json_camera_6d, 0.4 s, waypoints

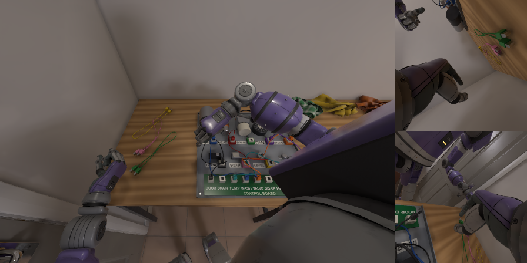R 18 41 493, -43 65 63, -64 27 -71, 13, tips 15 27 124, 15 67 125, 6 44 74, -10 40 66. L -322 82 466, -65 -61 46, -76 53 -38, 12, tips 15 -27 124, 15 -66 125, 6 -43 74, -10 -40 66. Base. Head -28 50. Camera 1409, 0 -64 -76
{"right": {"position": [0.018, 0.041, 0.493], "rotation": [0.635, 0.713, -0.299, -0.644, 0.274, -0.714], "gripper": 0.013, "thumb": [0.015, 0.027, 0.124], "index": [0.015, 0.067, 0.125], "middle": [0.006, 0.044, 0.074], "ring": [-0.010, 0.040, 0.066]}, "left": {"position": [-0.322, 0.082, 0.466], "rotation": [0.013, 0.592, 0.806, -0.761, 0.528, -0.376], "gripper": 0.012, "thumb": [0.015, -0.027, 0.124], "index": [0.015, -0.066, 0.125], "middle": [0.006, -0.043, 0.074], "ring": [-0.010, -0.040, 0.066]}, "base": [0.000, 0.000, 0.000], "head": [-0.488, 0.871]}

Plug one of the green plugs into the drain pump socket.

{"right": {"position": [-0.057, 0.046, 0.508], "rotation": [0.331, 0.645, -0.689, -0.895, -0.016, -0.445], "gripper": 0.013, "thumb": [0.015, 0.026, 0.124], "index": [0.015, 0.067, 0.125], "middle": [0.006, 0.044, 0.073], "ring": [-0.010, 0.040, 0.066]}, "left": {"position": [-0.322, 0.082, 0.466], "rotation": [0.014, 0.592, 0.806, -0.762, 0.528, -0.375], "gripper": 0.012, "thumb": [0.015, -0.027, 0.124], "index": [0.015, -0.066, 0.126], "middle": [0.006, -0.043, 0.074], "ring": [-0.010, -0.040, 0.066]}, "base": [0.000, 0.000, 0.000], "head": [-0.487, 0.871]}
